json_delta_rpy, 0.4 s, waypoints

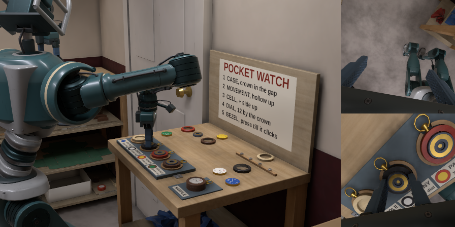R 368 -165 37, 0 0 -100, -74 -67 0, 38. L 264 322 289, 0 0 -100, 0 -100 0, 110. Base. Camera -551 -1231 564, 67 69 -29, 72 -70 -1

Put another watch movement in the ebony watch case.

{"right": {"position": {"x": 0.2, "y": 0.4, "z": 0.2}, "rotation": {"roll": 0.2, "pitch": -0.1, "yaw": -0.8}, "grip": 0.49}, "left": {"position": {"x": -0.3, "y": -0.3, "z": 0.3}}, "base": {"forward": -0.1, "left": 0.1, "turn_left": 0.0}}
